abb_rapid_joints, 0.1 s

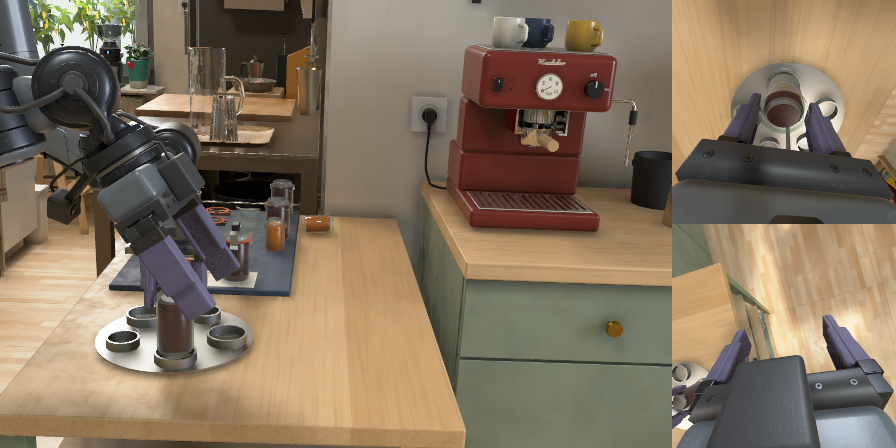R joints -13 1 10 126 -24 -78 21, 451 -290 1049, 56 -6 -82, -9 -100 1, 94. L joints 4 3 -48 93 52 -96 81, 354 31 900, 0 0 -100, -100 9 0, 57. Torso joints 606. Base. Camera 550 -958 1302, 2 96 -28, 100 -1 4
T_ROB_R: MoveAbsJ [-13.0,0.8,10.4,125.9,-23.5,-77.7,20.8], vmax, fine, tool0;
T_ROB_R: g_MoveTo 94.0;
T_ROB_L: MoveAbsJ [4.3,2.6,-48.3,93.1,51.9,-96.2,81.5], vmax, fine, tool0;
T_ROB_L: g_MoveTo 56.9;
Set_torso [605.8];
Set_base [0.0,0.0,0.0];

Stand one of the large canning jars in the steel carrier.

T_ROB_L: MoveAbsJ [3.8,1.8,-47.5,92.0,51.6,-95.2,80.9], vmax, fine, tool0;
T_ROB_L: g_MoveTo 51.9;
Set_base [-0.1,0.0,0.0];
